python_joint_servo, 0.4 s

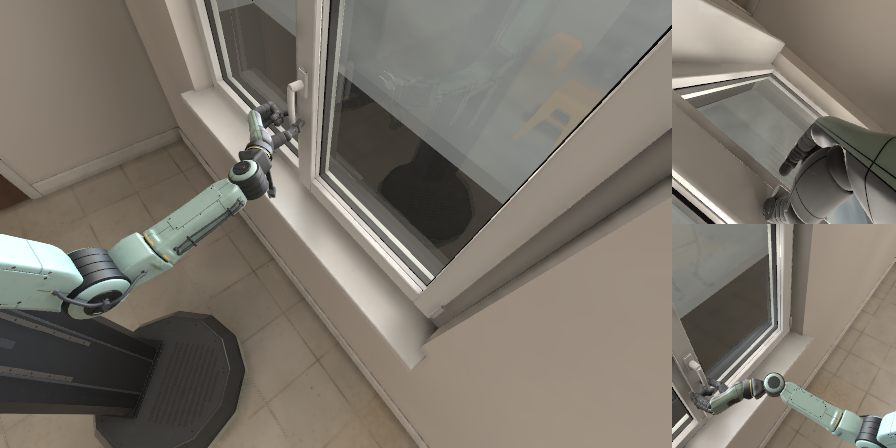R joints -51 12 86 75 -40 -167, 425 614 1109, 62 79 0, -78 61 -9, 22, tips 22 25 149, 20 80 150, 8 52 90, -13 48 80. Torso joints 802. Camera 568 -68 1687, 2 53 -85, 99 10 9
arm.servo_j([-0.888, 0.218, 1.497, 1.306, -0.691, -2.920])
arm.gripper.move(0.022)
arm.move_thumb(0.022, 0.025, 0.149)
arm.move_index(0.020, 0.080, 0.150)
arm.move_middle(0.008, 0.052, 0.090)
arm.move_ring(-0.013, 0.048, 0.080)
torso.move(0.802)

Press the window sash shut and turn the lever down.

arm.servo_j([-0.861, 0.206, 1.516, 1.308, -0.721, -2.916])
arm.gripper.move(0.004)
arm.move_thumb(0.017, 0.044, 0.145)
arm.move_index(0.019, 0.095, 0.150)
arm.move_middle(0.008, 0.052, 0.089)
arm.move_ring(-0.013, 0.048, 0.079)
